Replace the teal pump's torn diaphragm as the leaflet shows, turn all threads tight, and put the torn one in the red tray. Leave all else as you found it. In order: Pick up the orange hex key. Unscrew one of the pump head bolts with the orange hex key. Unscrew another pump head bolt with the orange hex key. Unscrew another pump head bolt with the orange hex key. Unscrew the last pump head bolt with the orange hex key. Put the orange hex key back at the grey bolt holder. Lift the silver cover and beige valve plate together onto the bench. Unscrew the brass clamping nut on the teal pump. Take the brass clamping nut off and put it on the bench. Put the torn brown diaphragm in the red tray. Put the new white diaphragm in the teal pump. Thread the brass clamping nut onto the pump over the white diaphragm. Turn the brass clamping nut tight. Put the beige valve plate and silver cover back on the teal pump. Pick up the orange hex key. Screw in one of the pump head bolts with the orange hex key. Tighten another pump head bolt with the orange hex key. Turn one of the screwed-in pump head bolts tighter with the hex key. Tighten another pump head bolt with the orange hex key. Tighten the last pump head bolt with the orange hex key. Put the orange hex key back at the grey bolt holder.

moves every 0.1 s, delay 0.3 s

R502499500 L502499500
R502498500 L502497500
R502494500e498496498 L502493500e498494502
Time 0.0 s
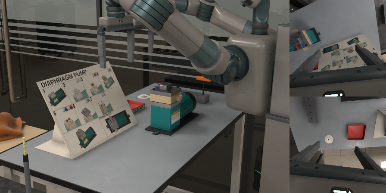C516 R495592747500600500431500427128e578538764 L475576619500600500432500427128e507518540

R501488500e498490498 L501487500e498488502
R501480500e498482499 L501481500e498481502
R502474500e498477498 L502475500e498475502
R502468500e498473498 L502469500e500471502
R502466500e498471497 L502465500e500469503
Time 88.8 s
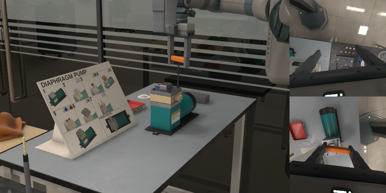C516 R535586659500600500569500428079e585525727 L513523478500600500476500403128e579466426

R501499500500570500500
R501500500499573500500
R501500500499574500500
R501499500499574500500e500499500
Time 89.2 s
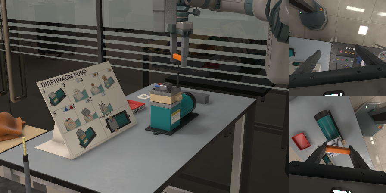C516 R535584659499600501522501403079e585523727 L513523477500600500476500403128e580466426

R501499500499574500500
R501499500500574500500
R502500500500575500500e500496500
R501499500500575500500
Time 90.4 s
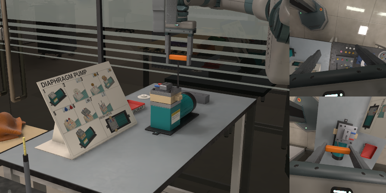C516 R535584659500600500421500562079e585521727 L513523478500600500476500403128e580466426

R501499500500575500500
R501499500500574501500
R502499500500574500500e500498500
R502500500500574500500
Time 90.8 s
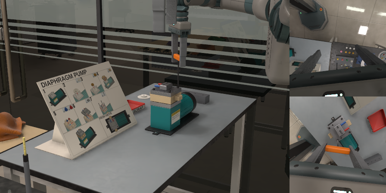C516 R535584659500600500492500600079e585521727 L513523478500600500476500403128e580466426

R502499500500575500500
R501500500500575500500e499496499
R501500500500571500500
R501501500500552500500
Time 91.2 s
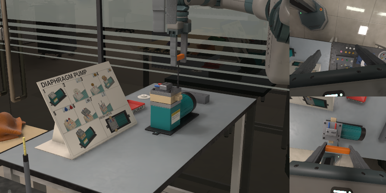C516 R535584659500600500567500574079e585520728 L513523478500600500476500403128e579466426

R501502501500530500500
R502504501
R502504500
R501503500
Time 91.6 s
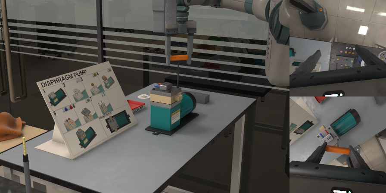C516 R535585659500600500598500520079e585520727 L513523478500600500476500403128e580466426

R501501500
hold
hold
R501500500500477500500
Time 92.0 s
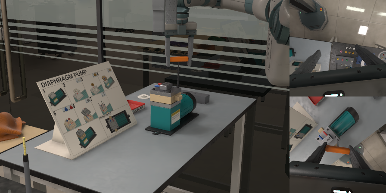C516 R535586659500600500599500516079e585520728 L513523478500600500476500403128e580466426

R501500500500454500500
R501500500500435500500
R501500500500429500500e499503500
R501500500500426500500
R501500500500426500500
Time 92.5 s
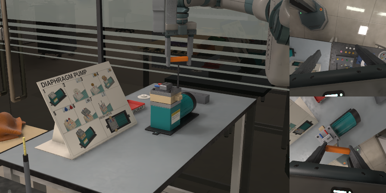C516 R535586659500600500590500543079e585521727 L513523477500600500476500403128e580466426

R501500500500426500500e500500500
R501500500500426500500
R501500500500425500500
R501500500500425500500
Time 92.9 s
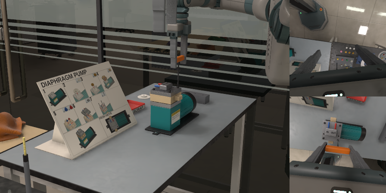C516 R535586659500600501532499595079e585522727 L513523477500600500476500403128e580466426

R501500500500425500500e500502500
R501500500500425500500 Le498497499
R501500500500425500500
R501500500500426500500
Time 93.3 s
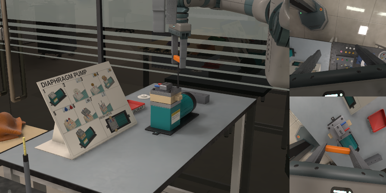C516 R535586659500600501452499588079e585522727 L513523478500600500476500403128e580467426

R501500500500426500500
R501500501500426500500
R501500501500426500500
R501500501500425500500
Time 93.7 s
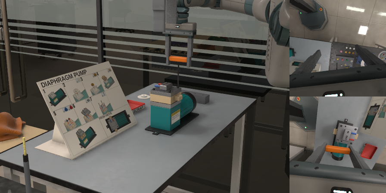C516 R535586659500600501403500525079e585522727 L513523477500600500476500403128e580467426

R501500500500425500500e499503500
R501500500500425500500
R501500500500426500500
R501500500500426500500e499502499
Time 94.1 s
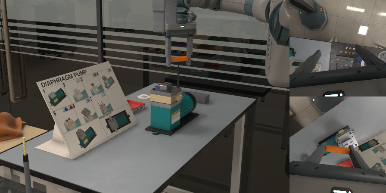C516 R535586659500600500416500446079e585524727 L513523477500600500476500403128e580466426

R501500500500426500500
R501500500500425500500
R501500500500425500500e500501500
R501499500500429500500
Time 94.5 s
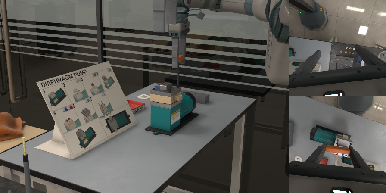C516 R535586659500600500482500402079e585524727 L513523477500600500476500403128e579466426

R501496500500448500500
R501494500500474501500
R501493500500511501500
R501494500500542501500e500496500
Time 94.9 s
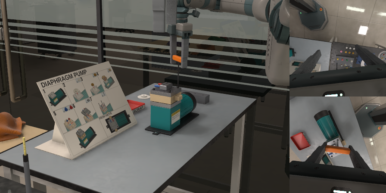C516 R535586659500600500558500419079e585525727 L513523478500600500476500403128e580466426

R502497500500562500500e500495500
R501499500499571500500
R501499500499573500500
R501499500499574500500
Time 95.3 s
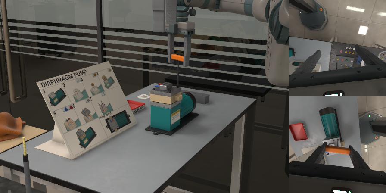C516 R535584659500600500549501413079e585523727 L513523478500600500476500403128e580466426

R501499501500574500500e500496500
R501499501500574500500
R501499500500574500500
R501499500500574500500
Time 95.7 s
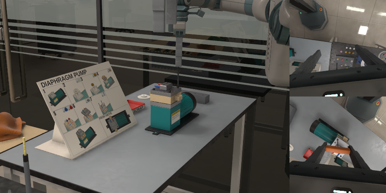C516 R535584659500600500472500404079e585523727 L513523478500600500476500403128e580466426

R502499500499575500500e500497499
R501500500499575500500
R501499500500575500500
R501499500500574500500
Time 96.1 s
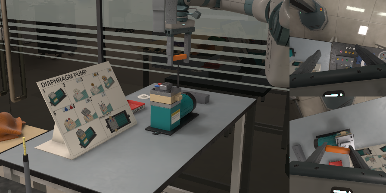C516 R535584659500600500411500455079e585522727 L513523478500600500476500403128e580467426

R501499500500574500500e499497500
R501499500500575500500
R501499501500575501500
R502500500500575501500e501496500
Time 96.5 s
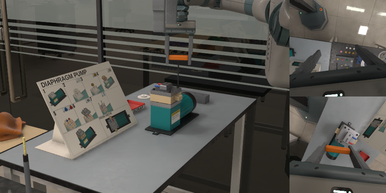C516 R535584659500600500406500535079e585521727 L513523478500600500476500403128e580467426

R501499501500574501500
R501499500500574500500
R501499501500575500500
R502499500500575500500e499495499
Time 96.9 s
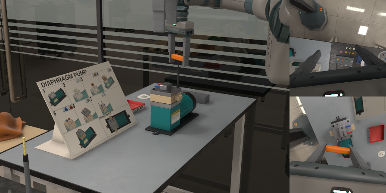C516 R535584659500600500462500593079e585520727 L513523477500600500476500403128e580466426

R502499500500575500500
R502499500500574500500
R502499500500574500500
R501499500500571500500
